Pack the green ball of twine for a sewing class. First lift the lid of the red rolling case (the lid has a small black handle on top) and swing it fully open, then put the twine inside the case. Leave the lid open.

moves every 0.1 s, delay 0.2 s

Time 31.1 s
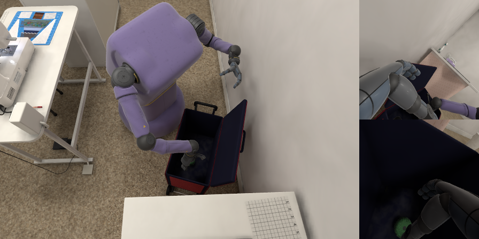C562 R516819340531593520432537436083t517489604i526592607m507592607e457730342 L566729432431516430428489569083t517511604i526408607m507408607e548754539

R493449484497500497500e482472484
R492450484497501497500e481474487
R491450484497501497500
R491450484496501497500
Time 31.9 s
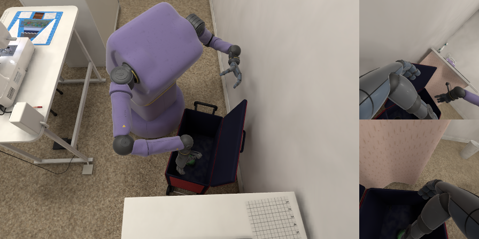C562 R510776325541591510434536434083t517489604i526592607m507592607e438706329 L566729432431516430428489569083t517511604i526408607m507408607e548753539

R496483495498501499500
hold
R499498500
hold
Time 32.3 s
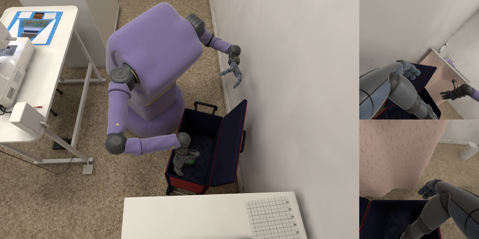C562 R507766322543590505434535433083t517489604i526592607m507592607e432700328 L566729432431516430428489569083t517511604i526408607m507408607e548754539

hold
hold
hold
hold
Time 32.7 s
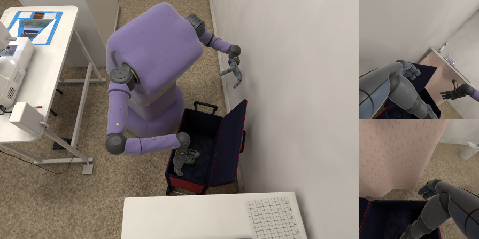C562 R507766322543590505434535433083t517489604i526592607m507592607e432700328 L566729432431516430428489569083t517511604i526408607m507408607e548754539

hold
hold
hold
hold
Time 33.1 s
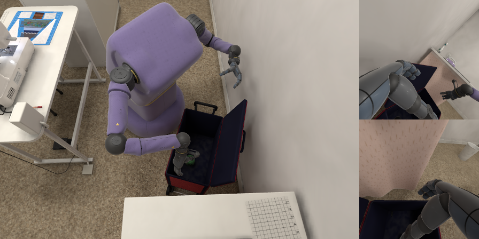C562 R507766322543590505434535433083t517489604i526592607m507592607e432700328 L566729432431516430428489569083t517511604i526408607m507408607e548754539

done
